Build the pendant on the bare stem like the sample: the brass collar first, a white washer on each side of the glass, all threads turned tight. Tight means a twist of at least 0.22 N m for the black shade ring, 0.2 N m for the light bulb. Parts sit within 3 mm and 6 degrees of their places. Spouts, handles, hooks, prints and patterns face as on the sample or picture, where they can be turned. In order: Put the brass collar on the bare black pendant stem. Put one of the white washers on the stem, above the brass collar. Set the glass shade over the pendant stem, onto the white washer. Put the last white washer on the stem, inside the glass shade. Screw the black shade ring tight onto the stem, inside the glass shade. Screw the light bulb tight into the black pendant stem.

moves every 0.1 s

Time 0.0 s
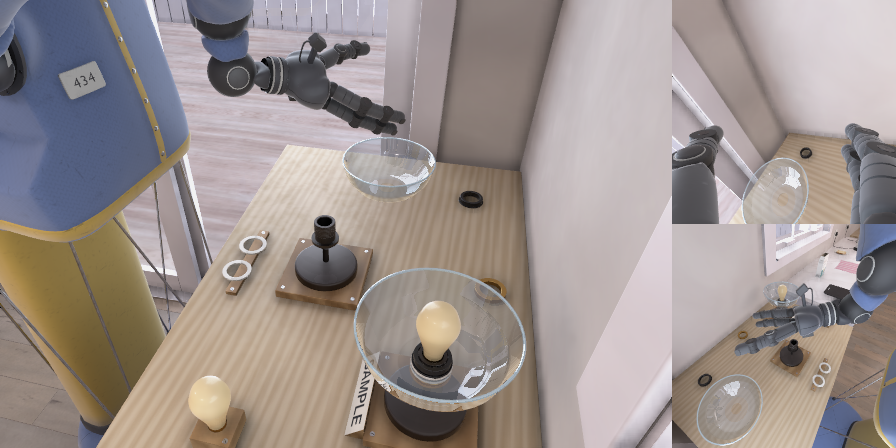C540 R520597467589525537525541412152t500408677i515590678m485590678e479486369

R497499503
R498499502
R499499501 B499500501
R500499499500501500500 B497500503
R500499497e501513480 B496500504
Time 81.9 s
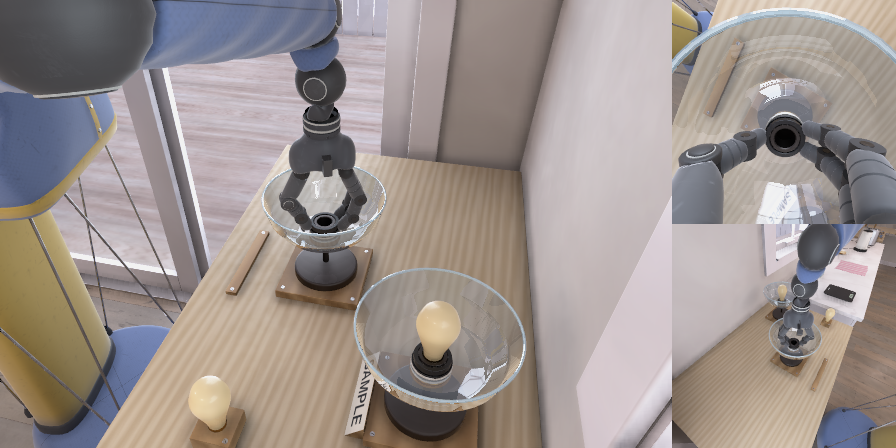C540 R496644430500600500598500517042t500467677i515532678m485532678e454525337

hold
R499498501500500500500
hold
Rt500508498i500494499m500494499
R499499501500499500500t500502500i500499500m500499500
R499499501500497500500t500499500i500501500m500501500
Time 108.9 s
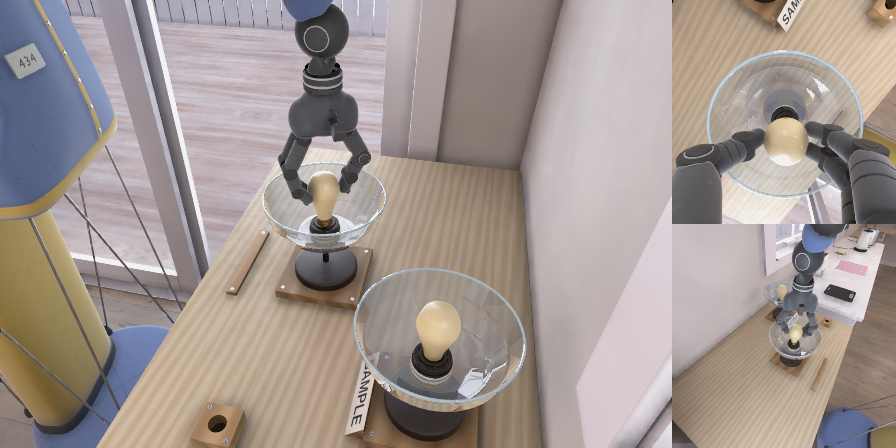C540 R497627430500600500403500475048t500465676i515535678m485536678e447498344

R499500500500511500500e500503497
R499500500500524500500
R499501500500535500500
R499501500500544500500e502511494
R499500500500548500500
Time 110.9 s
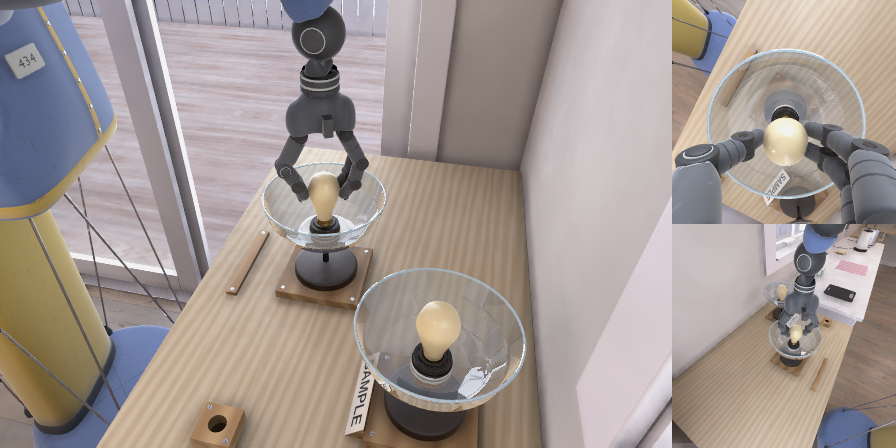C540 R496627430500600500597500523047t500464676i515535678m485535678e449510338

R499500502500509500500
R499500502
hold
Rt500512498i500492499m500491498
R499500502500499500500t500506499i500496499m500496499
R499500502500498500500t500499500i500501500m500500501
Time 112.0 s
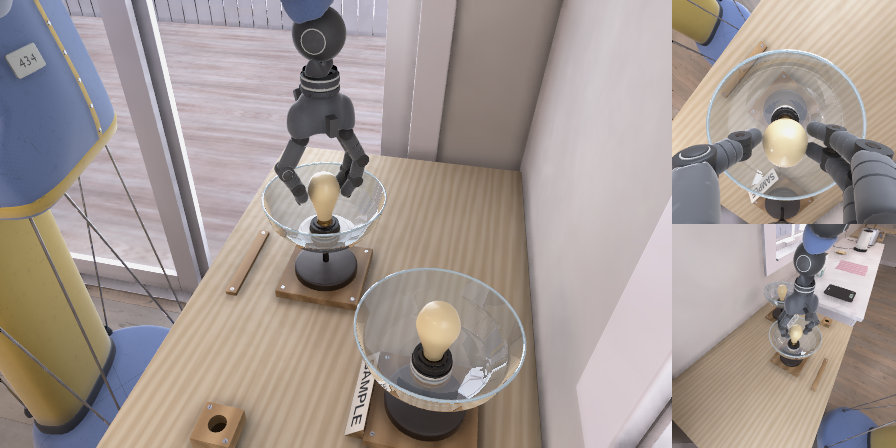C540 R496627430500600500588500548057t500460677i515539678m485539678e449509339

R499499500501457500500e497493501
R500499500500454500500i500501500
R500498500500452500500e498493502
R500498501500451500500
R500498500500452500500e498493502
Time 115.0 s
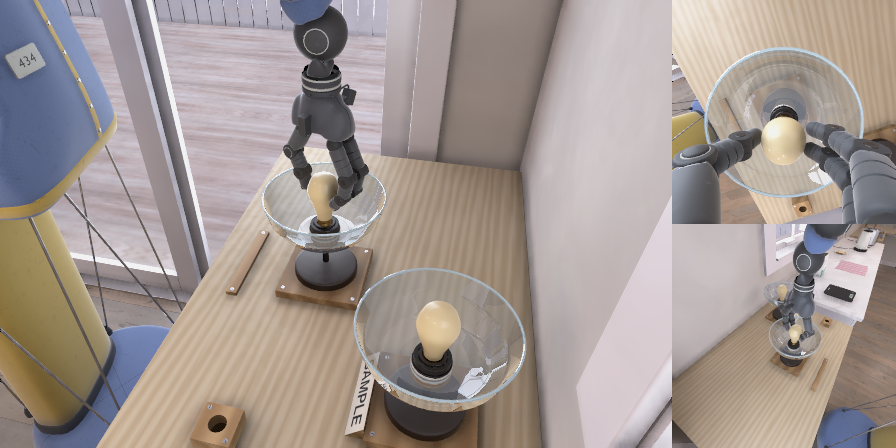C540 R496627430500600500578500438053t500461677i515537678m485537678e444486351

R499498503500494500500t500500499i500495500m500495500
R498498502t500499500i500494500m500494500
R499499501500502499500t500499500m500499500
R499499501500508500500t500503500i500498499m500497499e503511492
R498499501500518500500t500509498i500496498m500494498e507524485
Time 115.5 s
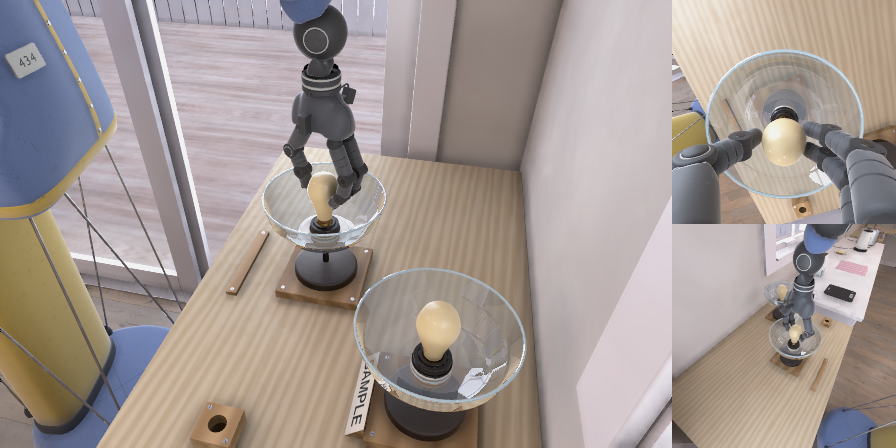C540 R496627431500600500575500434050t500461677i515534678m485535678e444487350

R499499501499528500500t500513497i500492497m500490497
R499499501499539500500
R499499502499545500500t500512497i500491498m500490498
R499498502500548500500
R499498501500549499500t500511498e502512493
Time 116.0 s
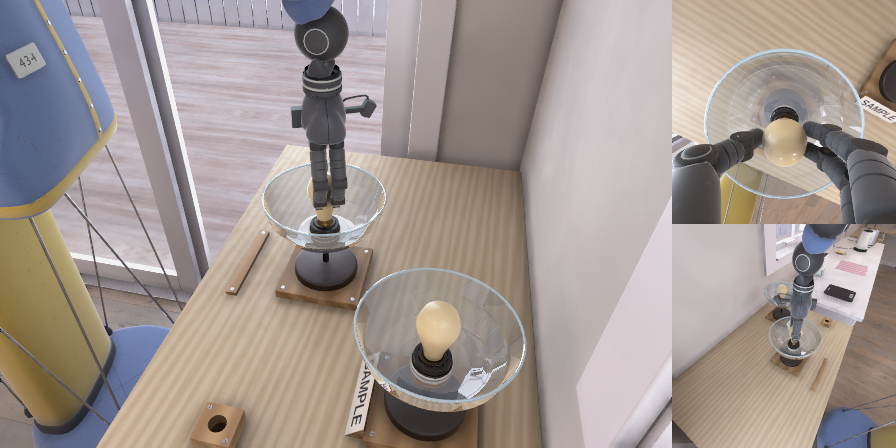C540 R497627430500600501506501400047t500463676i515533678m485534678e446496345

R499498501499549499500
R499498502499548500500
R500499502500547500500e503511496
R500498502499547500500
R499498502499548500500
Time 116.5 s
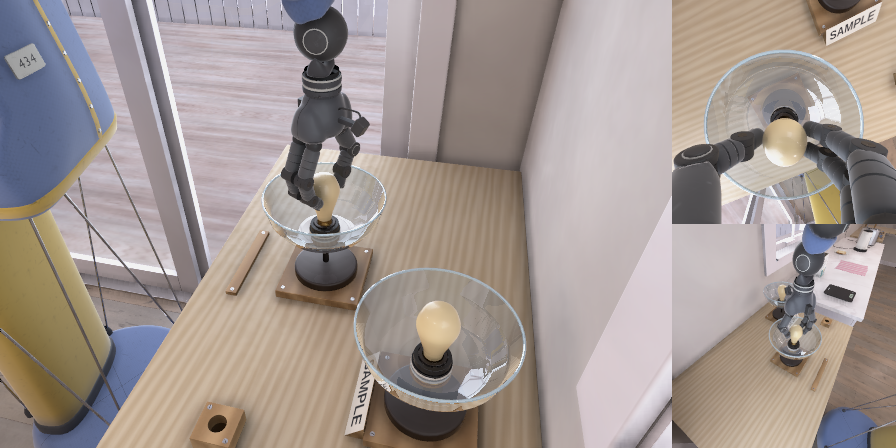C540 R497627430500600500431500427047t500464676i515533678m485534678e447501342

R500499502500549500500e503512495
R500499501500547500500e500501499
R500498502499545500500
R500498502499545500500e502506498
R500499502500546500500
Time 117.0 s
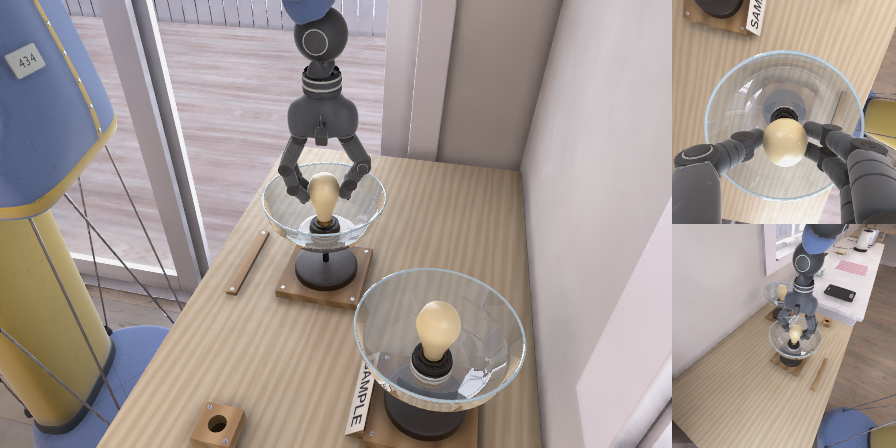C540 R497628430500600500401500516047t500464676i515534678m485535678e448504341

R500498502500547500500e502510495
R500498501499549500500
R500499502499548500500e502510496
R500498502500548500500
R500498501500548500500e501510495
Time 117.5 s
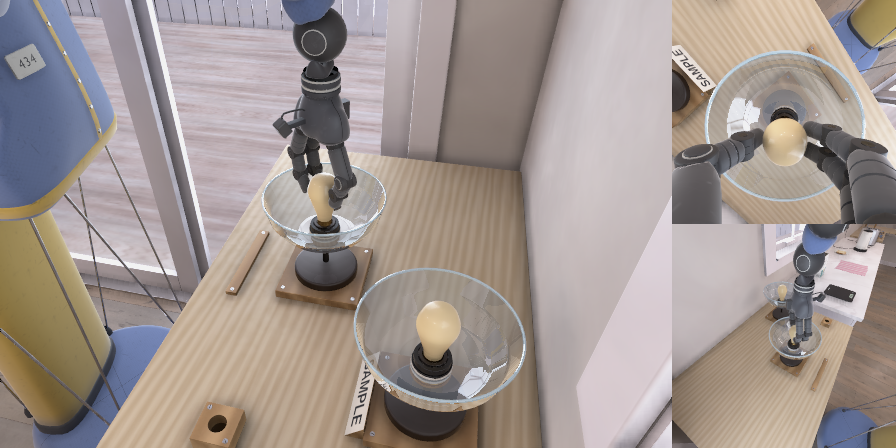C540 R496628430500600500453500588047t500464676i515534678m485534678e449509339

R501499501500548500500
R501498502500549500500e502509497
R500498501500548500500
R500499501499549500500
R500498501499549500500e501508496
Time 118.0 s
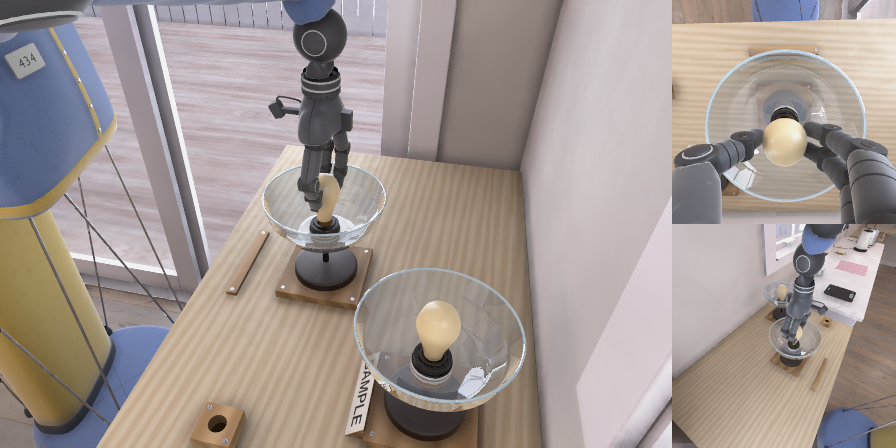C540 R496628430499600500533500594047t500464676i515534678m485534678e450514337

R500498501500548499500
R500498501500547499500e500508496
R500498501500548500500
R500498501500542500500e499497501
R500498501500533500500e496482506
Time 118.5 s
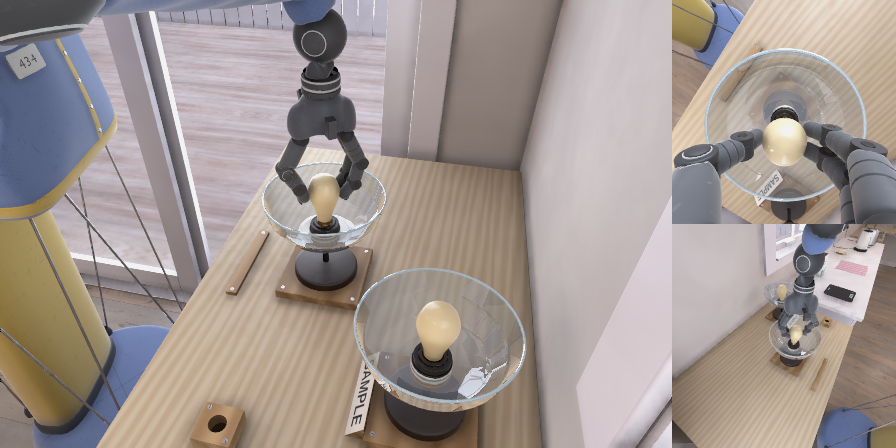C540 R496628430500600500596500530047t500463676i515533678m485534678e450515337

R500498501499520500500e496482505
R500498500500508500500
R500498500
hold
Rt500510498i500492499m500491498
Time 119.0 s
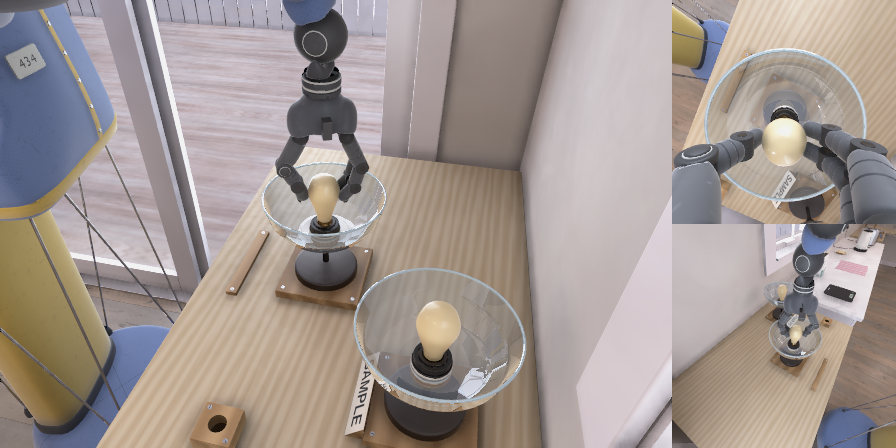C540 R496628430499600501598501517047t500463676i515533678m485534678e449511338

R499498500500499499500t500505499i500497499m500496499
R499498500500498499500t500499500i500501500m500501500
R499498500499495500500t500498500i500502500m500502500
R500498500499493500500t500497500i500503500m500503500
R500499501500485500500t500496500i500503500m500504500e499497500
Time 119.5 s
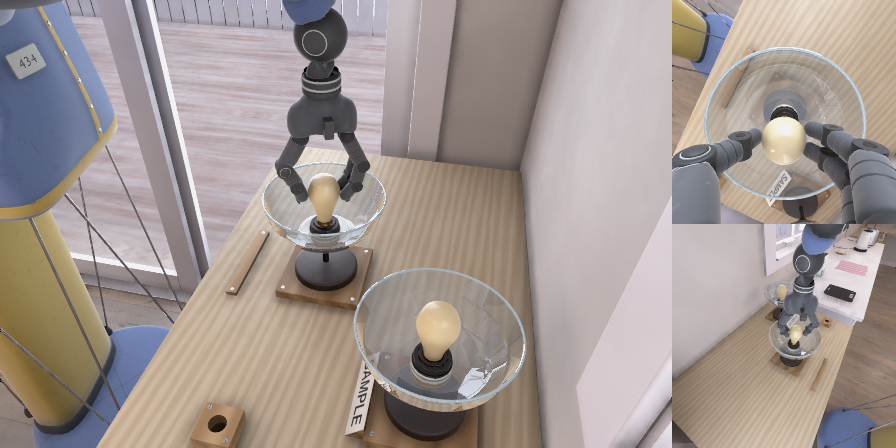C540 R496628430500600500596500526053t500460677i515536678m485536678e449510338

R499499501500474500500i500503500m500504500
R498498501500464500500i500503500m500504500
R499499501501456500500i500503500e498494502
R500499501501453500500
R500498501500452500500
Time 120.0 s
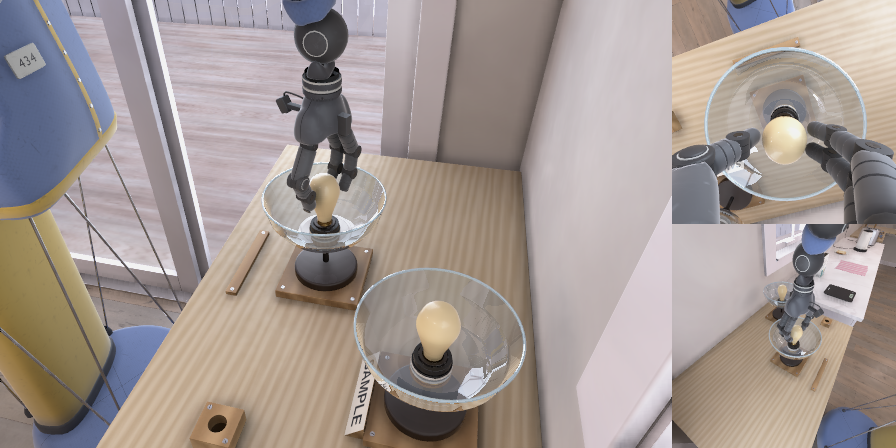C540 R496628430500600500552500586059t500458677i515540678m485540678e448506340

R499498501500452500500e498493503
R499499501500452500500
R499499501500452500500e498492503
R500498502501452500500
R500498501501453500500e498492503
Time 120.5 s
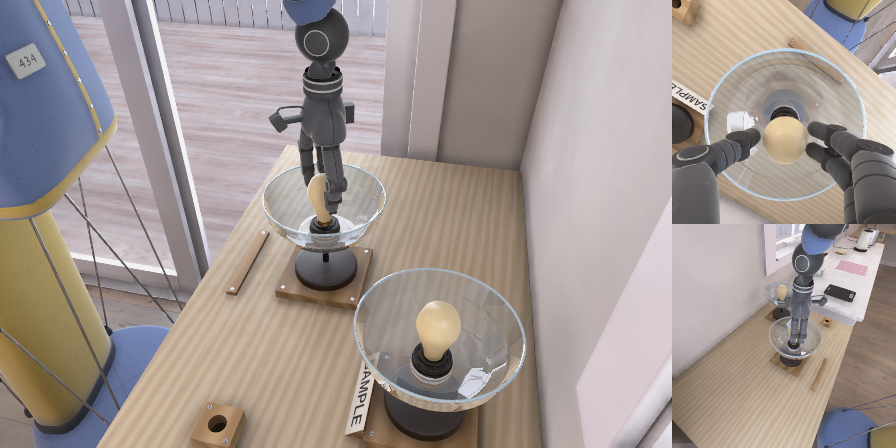C540 R497628430499600500472500596060t500458677i515540678m485540678e448502342

R499499501500453500500
R499499502500452499500e498492505
R499499502500451499500
R499498501500453500500e498493504
R499498501500453500500
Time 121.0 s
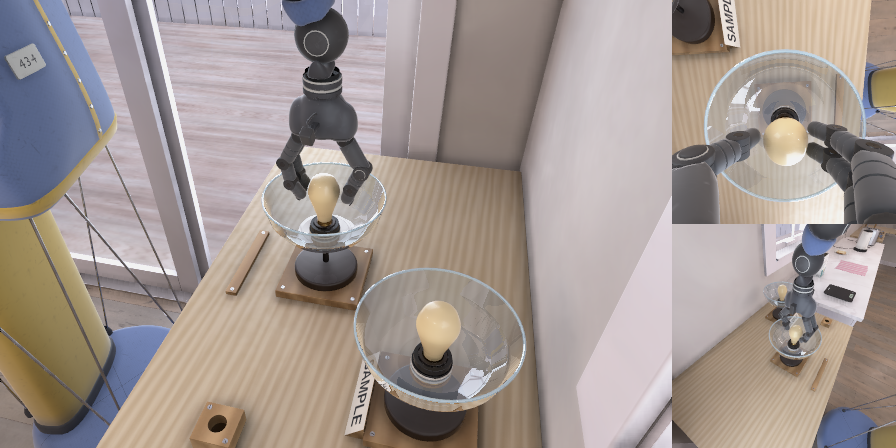C540 R497628430500600500404500528060t500458677i515540678m485540678e446496345

R500498502501452500500e498491505
R499499502501453500500
R499499502500452500500
R498499501500452500500e498491507
R499498502500453500500
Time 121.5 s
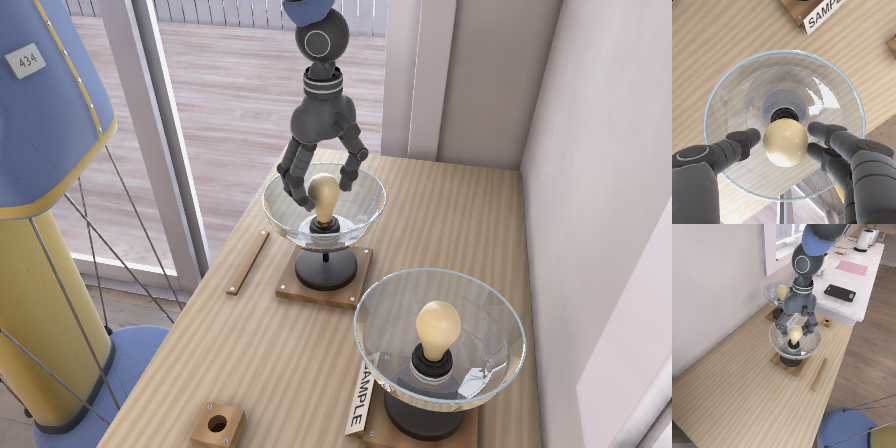C540 R497628430500600500419500441060t500458677i515540678m485540678e445491349

R498498502501452500500
R498498501501452500500e497492505
R498499501500452500500
R498499501500452500500e498491508
R499499502501452500500
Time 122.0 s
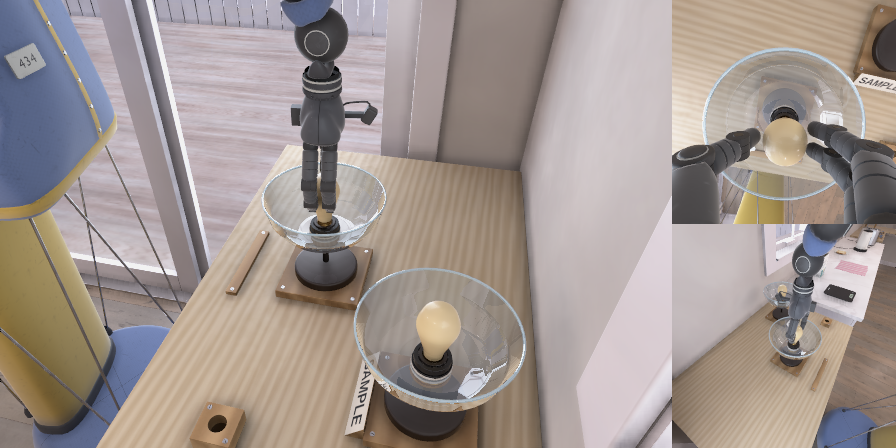C540 R497628430500600500497500400060t500458677i515540678m485540678e444485353

R499498501501452500500e497491506
R498499501500452500500
R498499501500455500500e499497502
R498498501501463500500e504516486
R499498500500472500500t500505500i500495500m500495500e507525479
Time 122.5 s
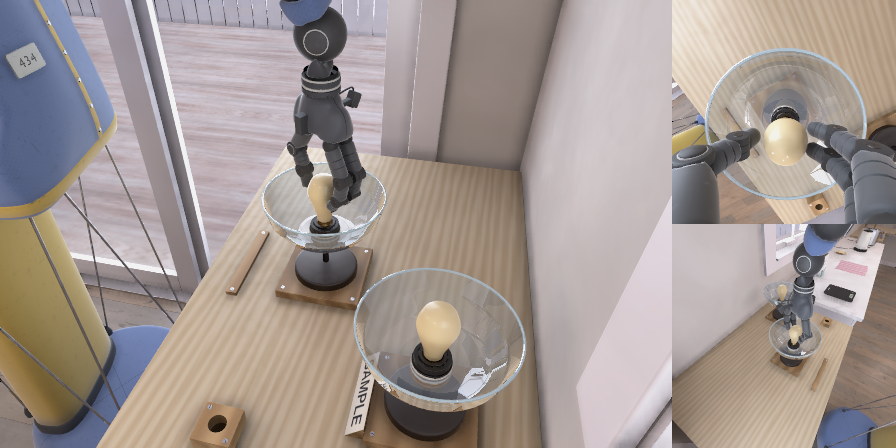C540 R496627431500600500570500429060t500458677i515540678m485540678e443483354

R499499500500482500500
R499500501500490500500t500505500i500495500m500495500
R499498503500494500500t500501500i500495500m500495500
Rt500499500i500495500m500495500
R499498501500503500500t500499500i500499500m500499500
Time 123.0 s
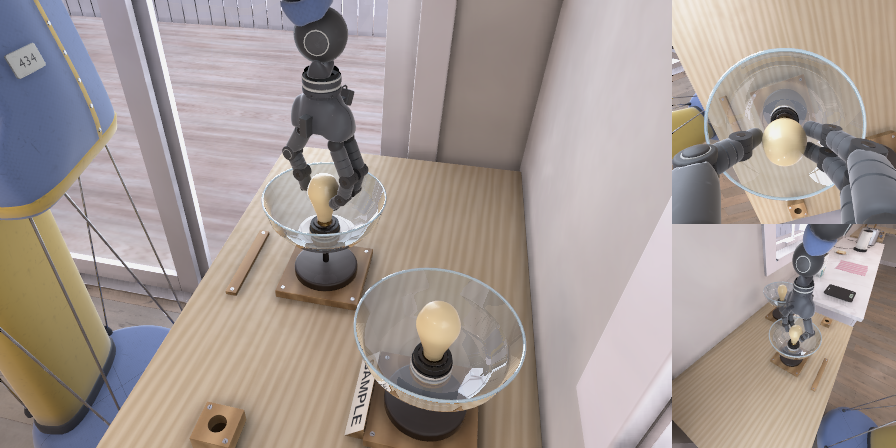C540 R496628431500600500580500440051t500461677i515534678m485535678e444487351

R499499501500510499500t500505499i500497499m500497499e503512492
R499499501500519499500t500510498i500494498m500494498e506523485
R498499501499529500500t500514497i500491498m500490498
R499499501499539500500t500512497m500490498
R499498501499546500500i500491498m500490498
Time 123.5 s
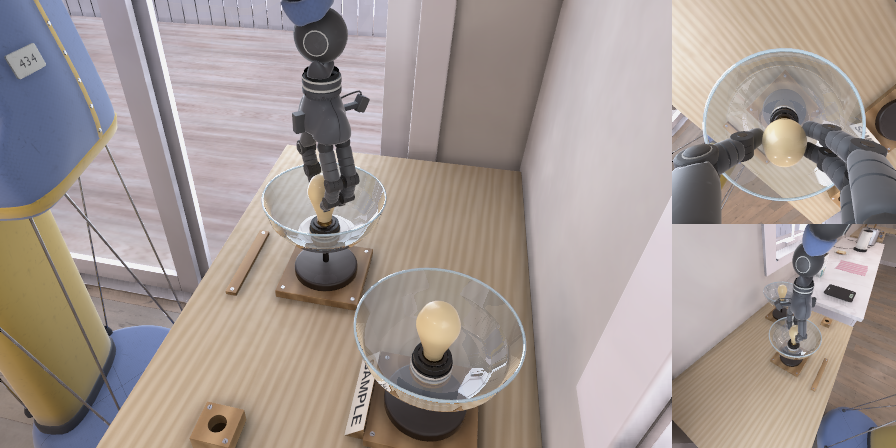C540 R497628431500600500538500408047t500464676i515533678m485534678e446494347

R499498501500548500500
R499499501500548500500e503512493
R499498501499548500500
R499498502499547500500
R499498502500548500500e502511495
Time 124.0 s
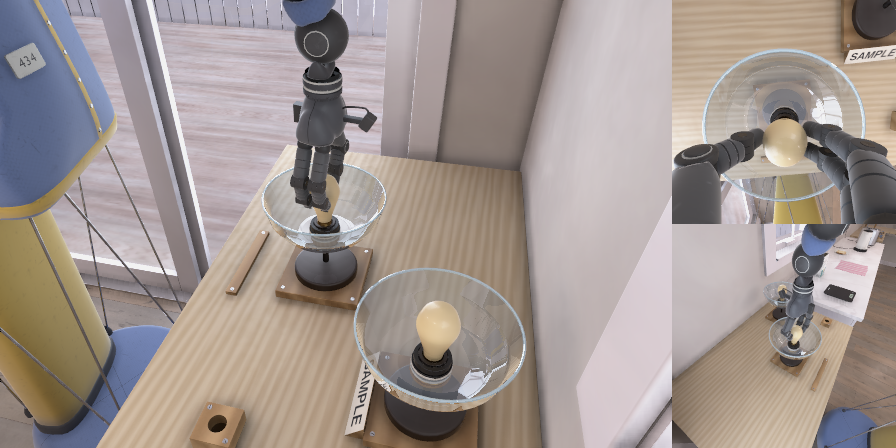C540 R497628430500600500451500413047t500464676i515533678m485534678e448500343

R499498501500549500500
R499498502499548500500
R500498502499548500500e503509497
R500498502499547500500e500500500
R499498502499545500500
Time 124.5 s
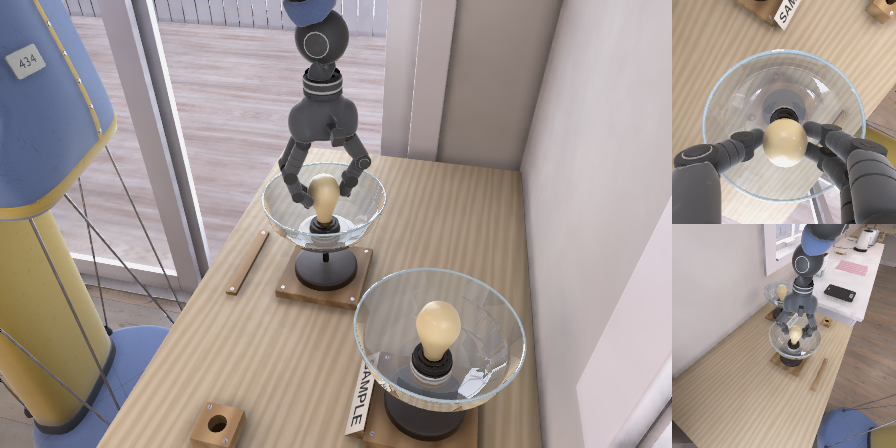C540 R497628430500600500401500485047t500464676i515533678m485534678e448503341

R500498502499545500500e501505496
R500498502500546499500
R500498502500548499500
R500498502500549500500e502510496
R500498502500548500500
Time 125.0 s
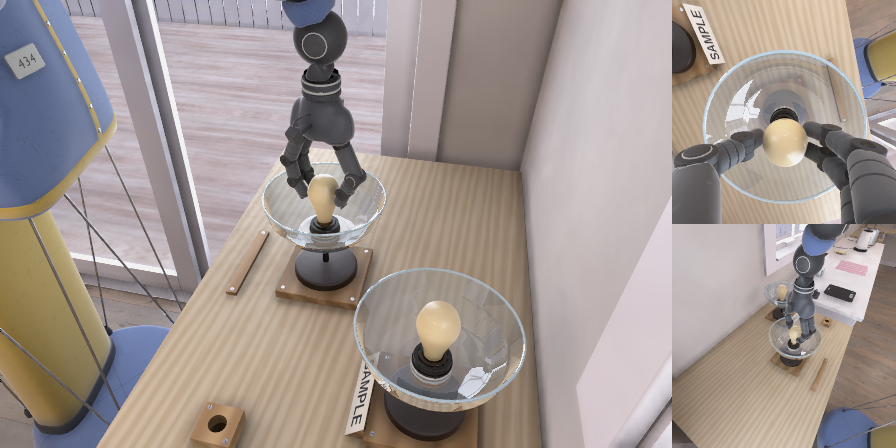C540 R496628430500600500427500568047t500464676i515533678m485535678e449507339

R501498502499548500500
R501498502499548500500e502509496
R501498502500548500500
R501498502500548500500e501509495
R501498501499548500500
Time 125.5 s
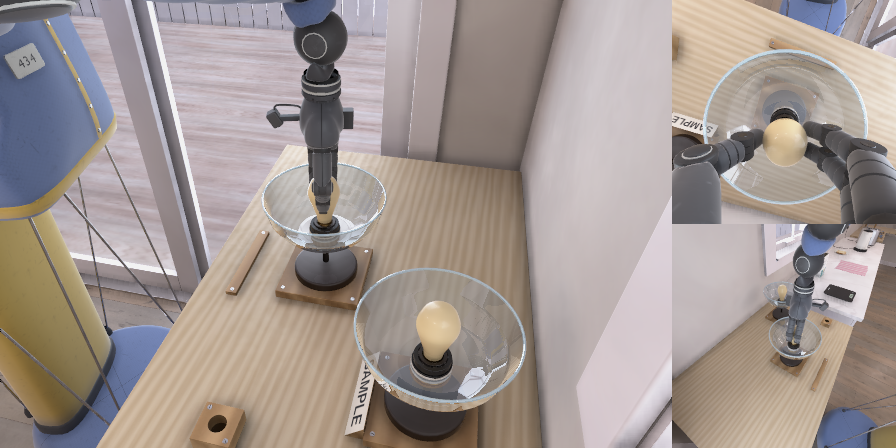C540 R496629430499600500509500600047t500464676i515533678m485534678e450512338

R501498501499548499500e501508497
R501498501500548499500
R501498501500548499500e501509497
R501498501499549500500
R500498501499548500500e501506498
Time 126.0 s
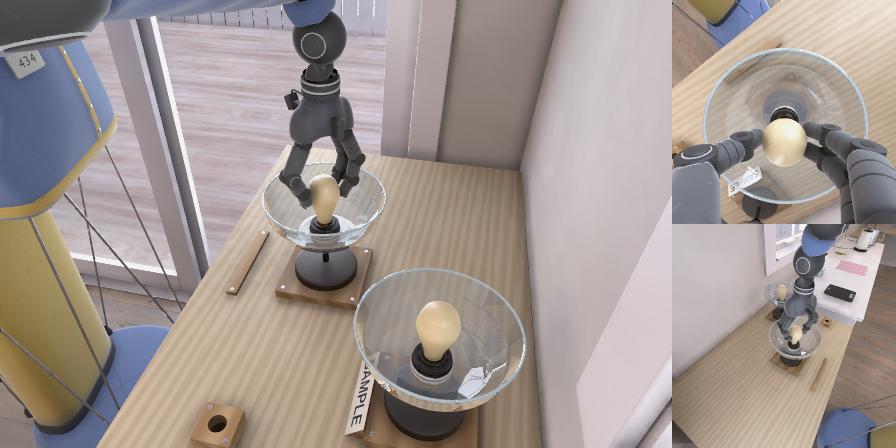C540 R496629430500600500585500553047t500463676i515533678m485534678e451517336

R500498501500541500500e497493500
R500498500500531500500e495481505
R500498500500518500500e496484505
hold
R500498500500501500500
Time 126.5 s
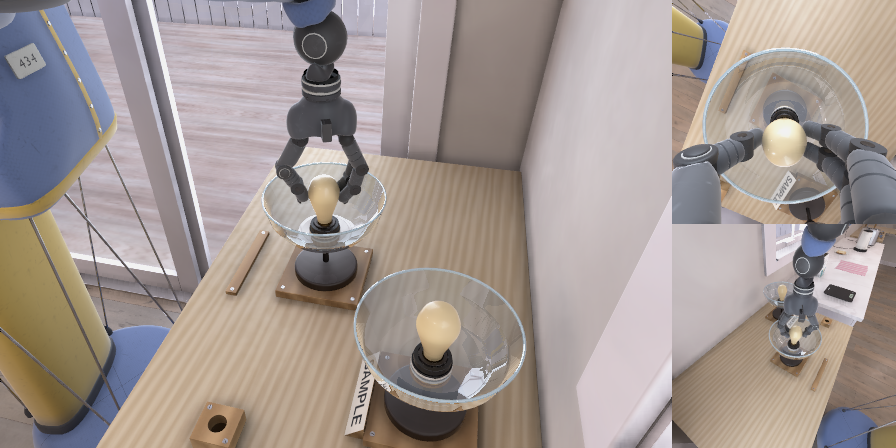C540 R496629430499600501599500517047t500463676i515533678m485534678e450511338

hold
Rt500510498i500493498m500492498
Rt500504499i500497499m500497499
R499498500499498499500t500499500i500501500m500501500
R499498500500495499500t500498500i500502500m500502500
R500498500500492500500t500497500i500503500m500503500
R500498500500483500500t500496500i500504500m500504500
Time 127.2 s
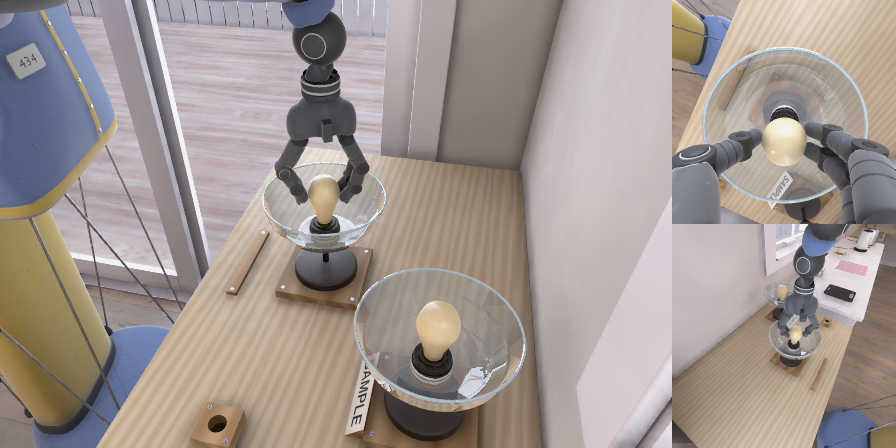C540 R496629430500600500598500521051t500461676i515535678m485535678e449511338

R499498501500473500500e499496501
R499498501500463500500i500504500m500503500
R499498501500456500500t500500501m500502500e498493502
R499499501500453500500m500502500
R500499501500452500500e498492502
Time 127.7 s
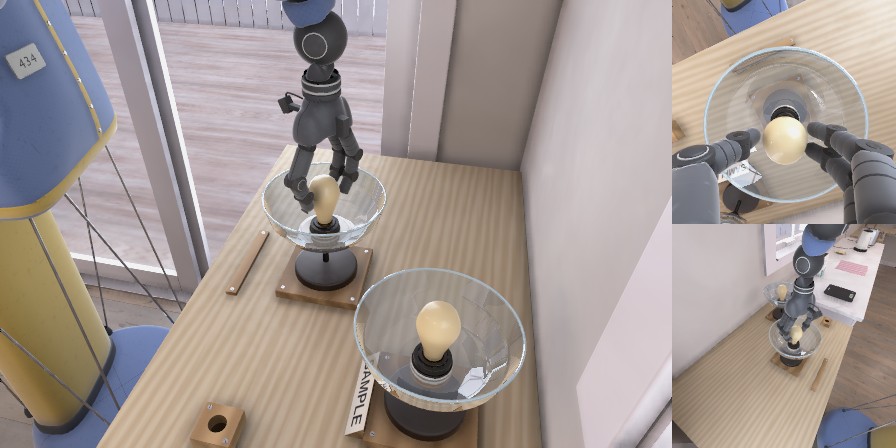C540 R496629430500600500558500581059t500458677i515539678m485540678e449507340

R500499501500452500500
R499499501500452500500e499494503
R499499501500452500500
R500498501500452500500e498492503
R500498501501453500500
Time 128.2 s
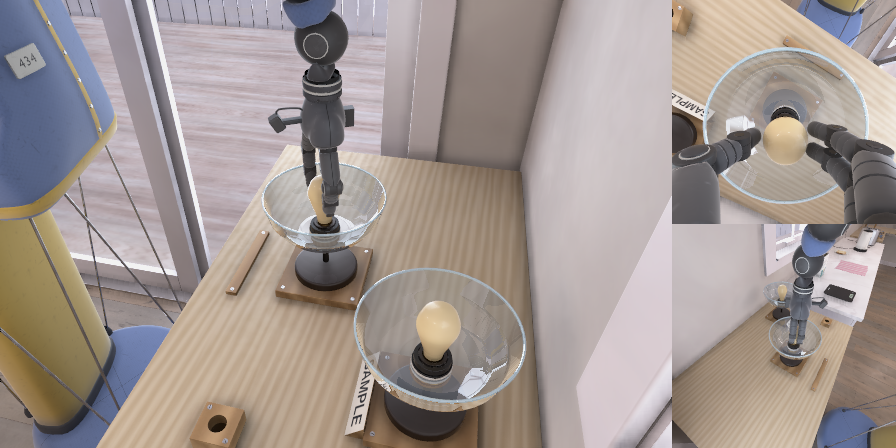C540 R497629430500600500471500596059t500458677i515540678m485540678e448502342

R500498502501452500500e498492504
R499499501500451500500
R499498502500452500500e498491505
R499499502500453500500
R499499502500452500500e498491504
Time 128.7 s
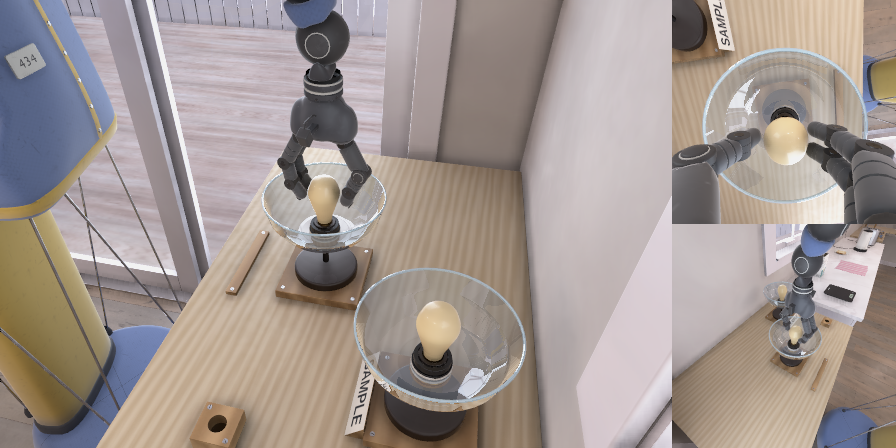C540 R497629430500600500407500536059t500458677i515540678m485540678e447497345

R499498502501452500500
R499498501501452500500e497491504
R499499501500452500500
R499499502500452499500
R498498502501451500500e497491505
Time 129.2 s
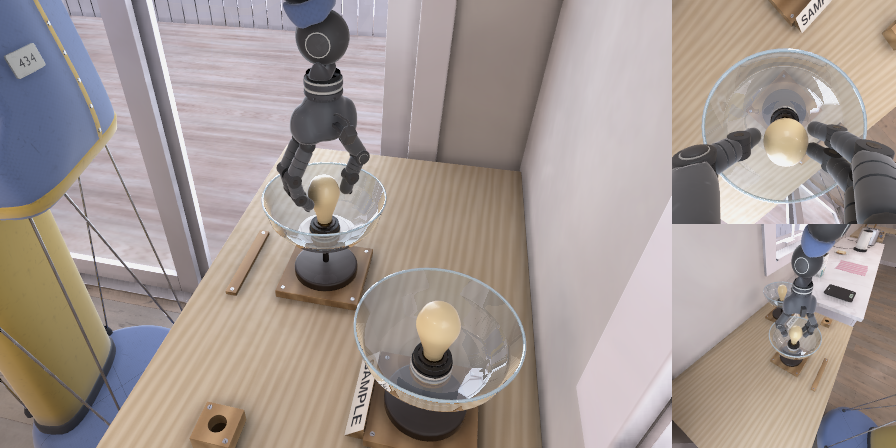C540 R497629430500600500410500456059t500458677i515540678m485540678e446491349

R498499501501452500500
R498499501500452500500
R498499502500452500500e498491507
R498498502500452500500
R498498502501452500500e497490507
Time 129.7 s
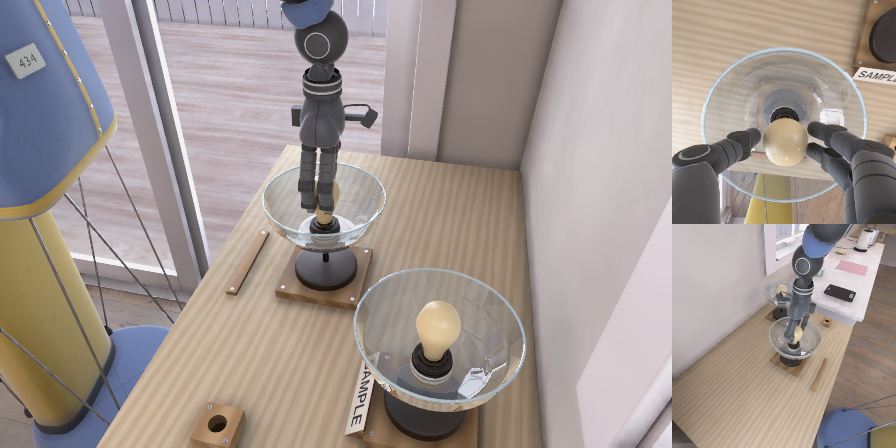C540 R496629431500600500490500401059t500458677i515540678m485540678e444485353

R498498500501452500500
R499499500500452500500
R499499501500456500500e500500501
R499498502501464500500e504516486
R498499501500473500500t500506499i500496500m500495500e506524480
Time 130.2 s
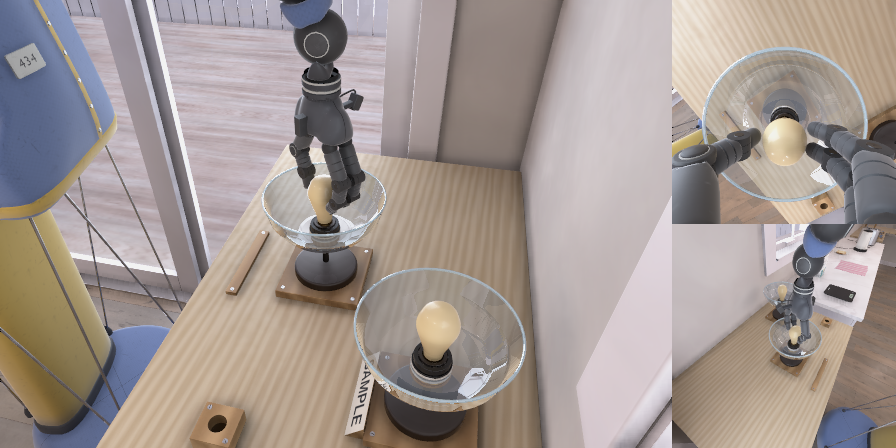C540 R496628431500600500567500426059t500458677i515540678m485540678e444484353

R499500499500483500500
R499499501500490500500i500496500
R499497503500495500500t500501500i500496500m500495500
R499498502t500501500i500496500m500495500
R499499501500503500500i500496500m500500501e503510493
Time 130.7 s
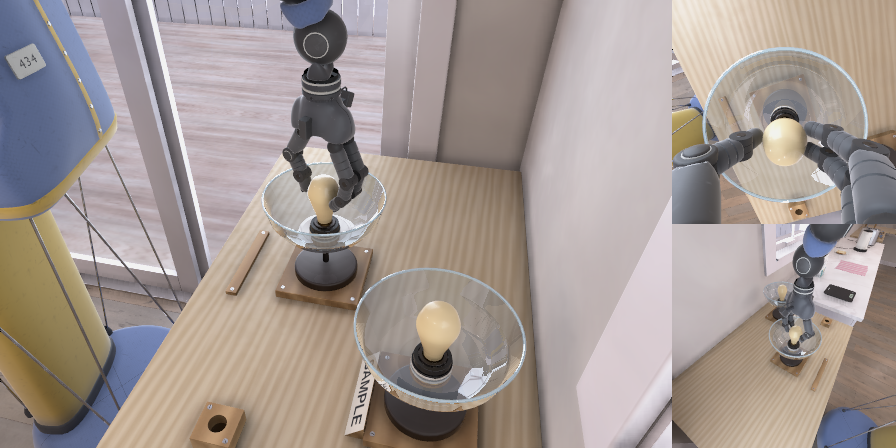C540 R496629431500600500580500440051t500461677i515535678m485535678e444487351

R499499501500510500500t500503499i500499500m500499499e506520486
R499499501500520500500t500509498i500496499m500494498
R499499501499530500500t500515496i500491498m500488497
R499498502499540500500t500517496i500489497m500488497
R500498502499546499500i500489497m500488497
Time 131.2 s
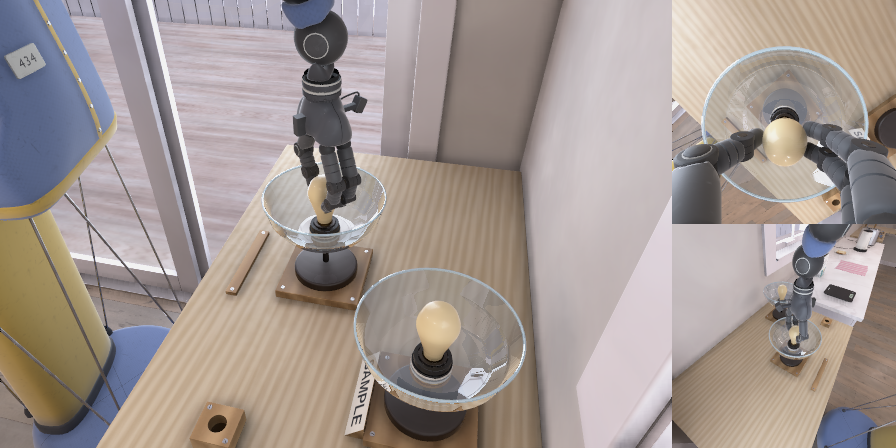C540 R496629431500600500545500411047t500464676i515534678m485534678e446495346

R500498501499548499500i500488497m500487497
R500498501500548500500e502511494
R500498501500549500500
R500498501499548500500
R500498501499548500500e503510495
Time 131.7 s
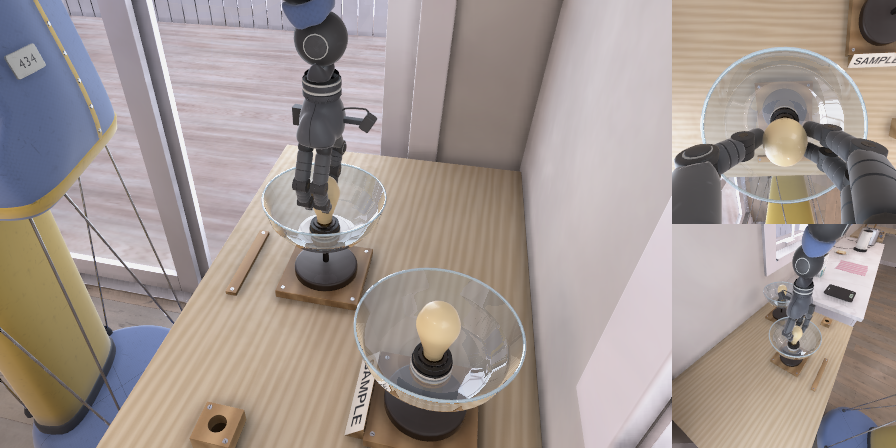C540 R497629430500600500457500410047t500464676i515534678m485534678e448501343

R500498501499548500500
R500498501499547500500
R500498501499545500500e502509496
R499498501499545500500e500499500
R499498501499546500500
